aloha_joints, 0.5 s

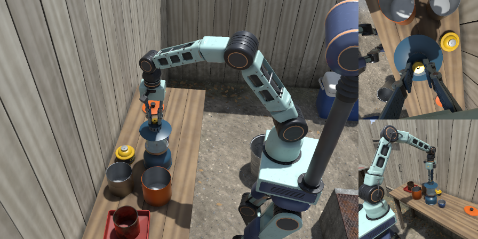R joints -18 30 -25 90 14 63 68, 557 0 279, 0 0 -100, 98 20 0, 26. Torso joints 418. Base. Camera 147 981 1236, 22 -71 -67, -96 -29 -1
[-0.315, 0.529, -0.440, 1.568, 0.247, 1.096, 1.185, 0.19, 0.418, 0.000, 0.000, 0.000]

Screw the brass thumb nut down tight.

[-0.314, 0.529, -0.439, 1.568, 0.246, 1.096, 1.179, 0.36, 0.418, 0.000, 0.000, 0.000]
